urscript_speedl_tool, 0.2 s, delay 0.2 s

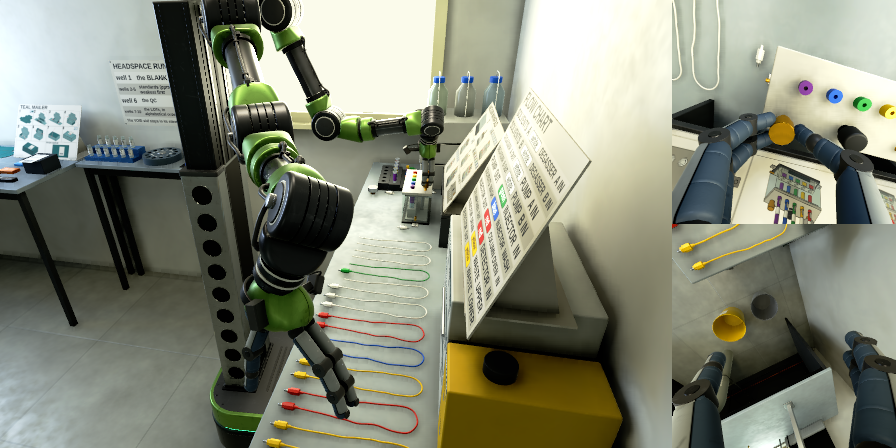R -66 434 381, 13 95 -29, 86 -26 -45, 126, tips 0 -75 146, 12 74 147, -12 74 147. L 299 592 1427, 1 100 -4, 5 4 100, 18, tips 0 18 144, 12 -17 146, -12 -17 146. Base. Camera 757, -2 47 88, 100 3 0

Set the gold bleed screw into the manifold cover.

speedl(in_tool([0.000, 0.000, 0.000, 0.00, 0.00, 0.00]), a=5) # right
rq_move(0) # right
set_thumb([0.000, 0.000, 0.000]) # right
set_index([0.000, 0.000, 0.000]) # right
set_middle([0.000, 0.000, 0.000]) # right
speedl(in_tool([-0.001, -0.002, 0.006, 0.00, 0.00, 0.00]), a=5) # left
rq_move(248) # left
set_thumb([0.000, 0.000, 0.000]) # left
set_index([0.000, 0.000, 0.000]) # left
set_middle([0.000, 0.000, 0.000]) # left
set_base([0.000, 0.000, 0.00])
